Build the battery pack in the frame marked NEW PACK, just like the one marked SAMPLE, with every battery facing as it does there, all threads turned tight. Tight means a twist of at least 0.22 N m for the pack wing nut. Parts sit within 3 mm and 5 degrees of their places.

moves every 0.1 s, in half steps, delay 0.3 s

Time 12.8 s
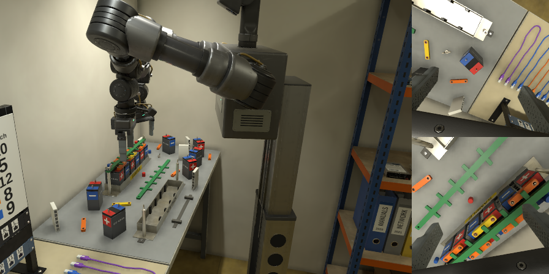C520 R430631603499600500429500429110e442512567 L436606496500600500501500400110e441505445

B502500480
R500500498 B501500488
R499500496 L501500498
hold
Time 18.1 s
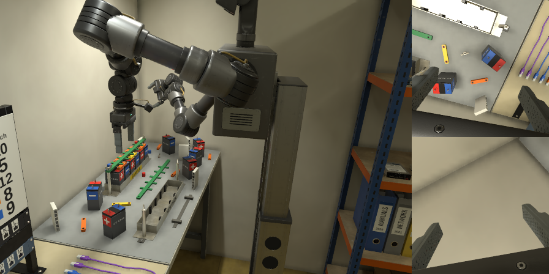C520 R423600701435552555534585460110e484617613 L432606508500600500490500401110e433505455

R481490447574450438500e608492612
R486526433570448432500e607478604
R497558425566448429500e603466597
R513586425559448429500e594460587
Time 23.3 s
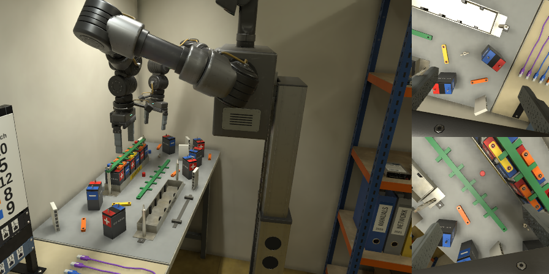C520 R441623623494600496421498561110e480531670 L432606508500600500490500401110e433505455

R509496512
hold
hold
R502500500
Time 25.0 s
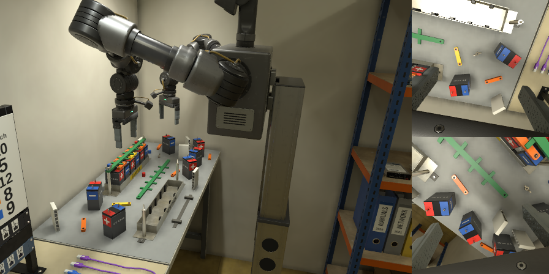C520 R456621637500600500428500570110e496527676 L431607519500600500479500402110e426505468

hold
hold
hold
hold
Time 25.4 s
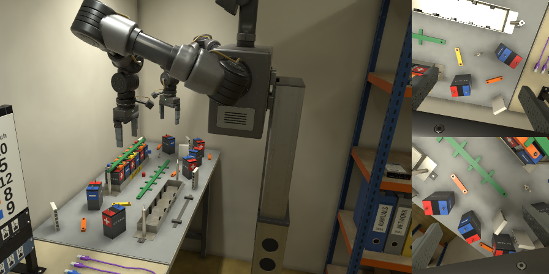C520 R456621638500600500428500570110e496527676 L431606520500600500479500402110e426505468

R500504502 L501504504
R500514502e500514500 L500514502e500514500
R500528500e500530500 L500528498e500528500
R500542498e500542500 L499542496e500542500
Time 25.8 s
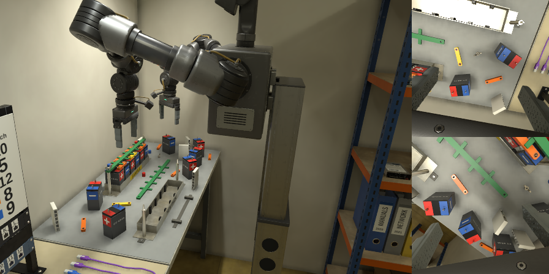C520 R456621638500600500428500570110e496527676 L431606520500600500479500402110e426505468

R500552498e498550500 L500554498e498552500
R500558500e498554500 L500558500e497556503
R500552502e500548500 L500550502e499550502
R500546500e500546500 L500544502e500544500
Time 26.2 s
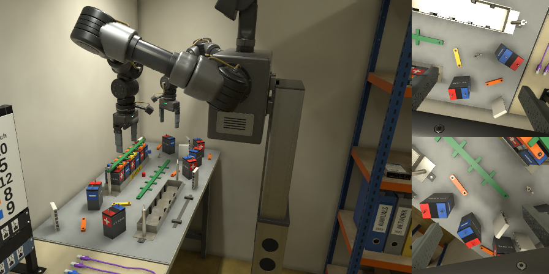C520 R456627638500600500428500570110e496532676 L431612520500600500479500402110e426509468

R500544500e500544500 L502544500e500544500
R501542498e500544500 L501542498e500544500
R500540500e500542500 L500542498e500542500
R500540500e500540500 L500540500e502540500
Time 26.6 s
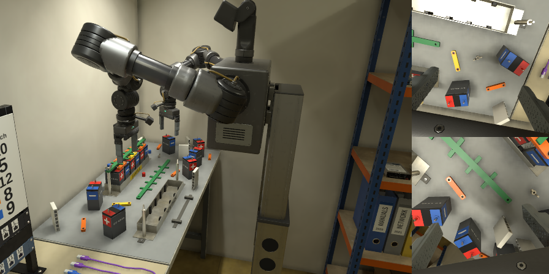C520 R456638638500600500428500570110e495544676 L431623520500600500479500402110e426521468

R500546500e500546500 L500544500e500544500
R500544500e500544500 L500542502e500544500
R500542500e500544500 L500542500e500544500
R500540500e502542500 L500542500e502542500
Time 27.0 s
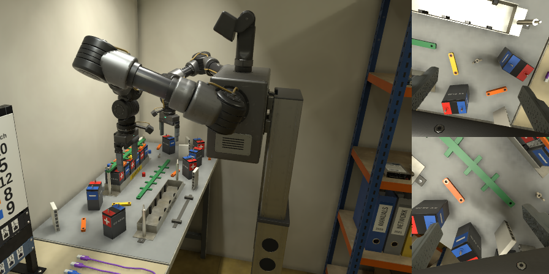C520 R456646638500600500428500570110e495552676 L431631520500600500479500402110e426529468

R502544500e500546500 L501546498e502546500
R502546500e500548500 L500546500e502548500
R500540500e502544500 L500540500e503542497
R500528500e502532500 L500528500e503530497
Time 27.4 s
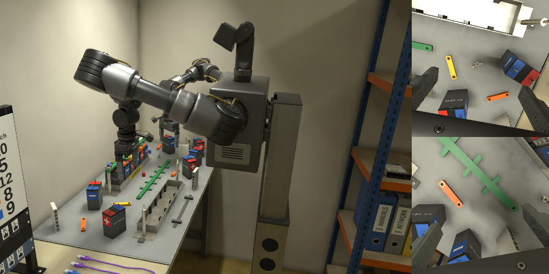C520 R456655638500600500428500570110e496560676 L431640520500600500479500402110e426538468

Re502518501
hold
hold
hold
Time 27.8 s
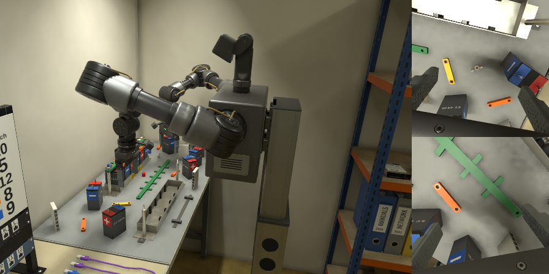C520 R456660638500600500428500570110e496567676 L431646520500600500479500402110e426544468

hold
R498500517 L493502497500488500500
R495496538500500500488 L485504495500472500500
R491492574 L471506490500448500500
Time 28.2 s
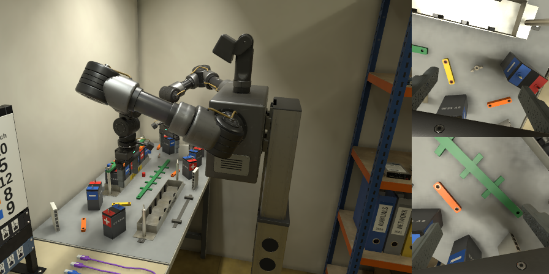C520 R456660638500600500428500570110e496567676 L431646520500600500479500402110e426544468

R487490604 L460510487500428500500
R486488626 L451512485500412500500
R484486635e543492517 L447512484500404500474
R483486639 L445512484500402500500
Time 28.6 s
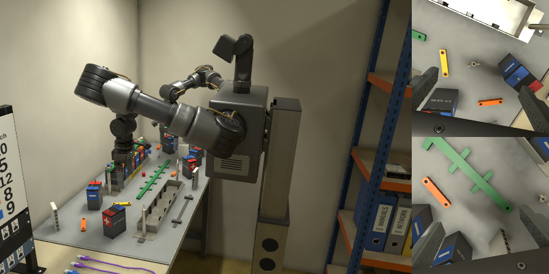C520 R455659650500600500428500570098e502567679 L427647519500600500508500400110e425546465

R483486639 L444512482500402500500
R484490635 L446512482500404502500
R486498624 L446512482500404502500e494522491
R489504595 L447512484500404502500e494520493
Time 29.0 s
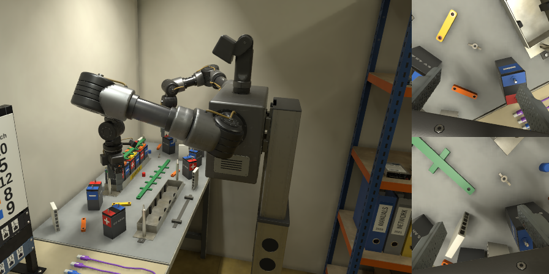C520 R451657676500600499428500570098e508566682 L416649516500600500566500425089e424551461

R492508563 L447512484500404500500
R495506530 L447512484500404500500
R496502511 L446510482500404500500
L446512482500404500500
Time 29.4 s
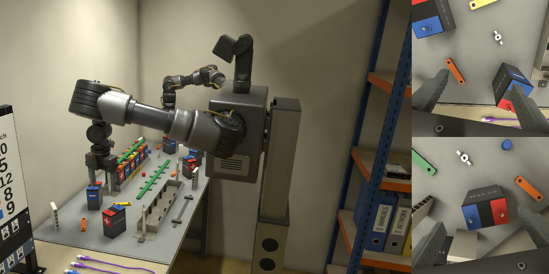C520 R449657695500600499428500570098e505567681 L406651512500600500598500478084e423556459

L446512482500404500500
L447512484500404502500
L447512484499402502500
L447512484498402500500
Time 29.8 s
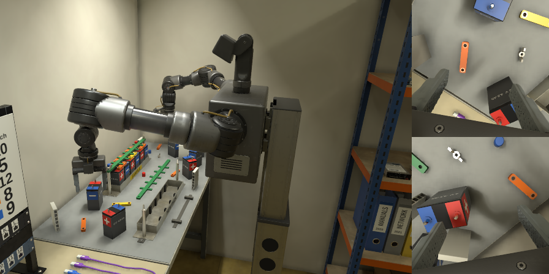C520 R449657696500600500428500570098e505567681 L397653509501600500595499533084e422560458

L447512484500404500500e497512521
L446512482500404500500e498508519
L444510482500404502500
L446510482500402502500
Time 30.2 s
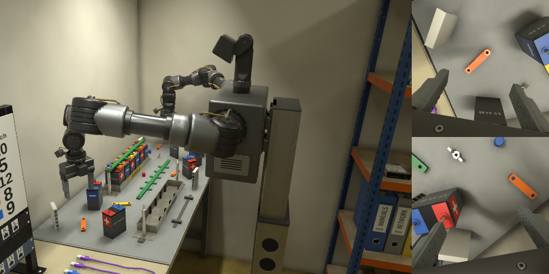C520 R449657696500600500428500570098e505567681 L386656506501600500550500587084e421566460

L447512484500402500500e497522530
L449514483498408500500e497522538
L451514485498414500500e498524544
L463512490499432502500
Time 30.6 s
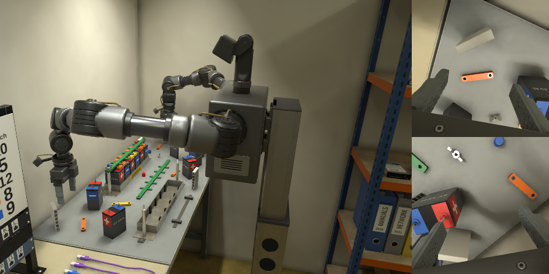C520 R449657696500600500428500570098e505567681 L376658502500600501488500599084e420570464

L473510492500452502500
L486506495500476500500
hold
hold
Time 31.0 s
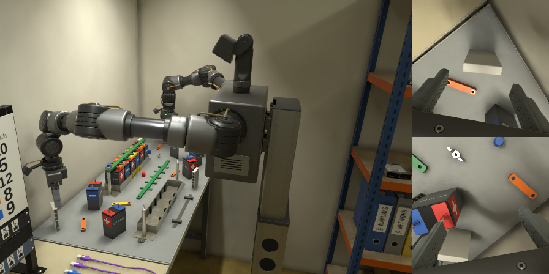C520 R449657696500600500428500570098e505567681 L368660500500600500444500583084e420574471

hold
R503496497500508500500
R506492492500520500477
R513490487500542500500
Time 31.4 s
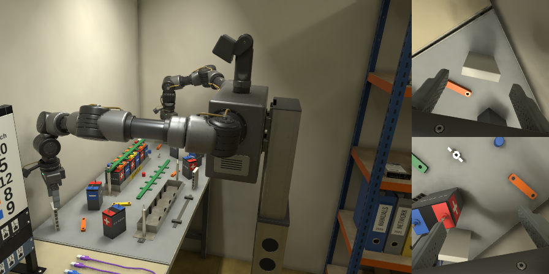C520 R449657696500600500428500570098e505567681 L368660500500600500441500581084e420575473

R518492479500560500500
R523496474500576500500
R526498471500586500500
R528500469500590500500
